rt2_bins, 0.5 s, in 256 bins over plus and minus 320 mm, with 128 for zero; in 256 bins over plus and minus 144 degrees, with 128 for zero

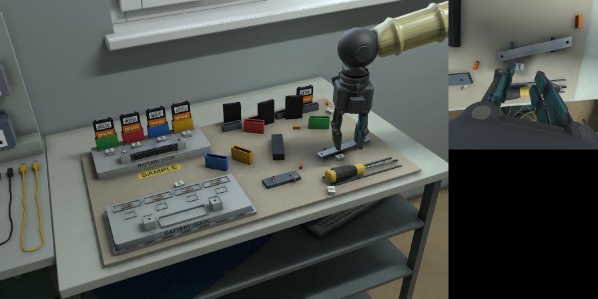R 620 -318 80, 0 0 -100, -66 -75 0, 40. Base. Camera 71 503 667, 66 -52 -54, -64 -76 -5

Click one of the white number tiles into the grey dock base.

0 129 131 117 128 128 141 165 128 128 128
